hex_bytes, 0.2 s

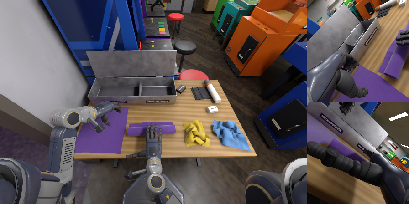R -16 647 214, -1 88 47, -3 -47 88, 96, tips 123 7 36, 26 141 100, 4 150 106, -18 145 97, -39 123 85. L -204 526 312, 7 99 12, -49 14 -86, 66, tips 15 -6 125, 21 -87 125, 4 -87 125, -12 -88 122, -28 -90 109. Base. Head 0 52. Camera 659, 0 79 61, 100 0 0

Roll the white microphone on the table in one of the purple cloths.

8237AF8987FD8197F5000800800800800800800800800800800800800800800800800800800800800800501800800800800800800800800800800800800800800800800800800800800
